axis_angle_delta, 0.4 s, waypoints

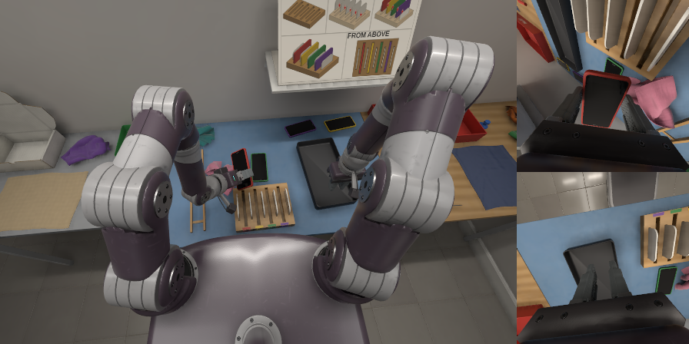R 336 -284 983, 1 0 -100, -7 100 0, 25. L 406 37 951, 55 -52 -66, 3 80 -60, 70. Base. Head -3 60. Camera 9 -5 1673, 49 -2 -87, -5 -100 0

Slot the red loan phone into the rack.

right position: 0.3 11.4 2.9
left position: -5.0 1.9 0.7; rotation: -0.96 0.13 -0.23 26.0; gripper: 5.6
base: 0.0 0.0 0.0
head: -0.1 -0.1
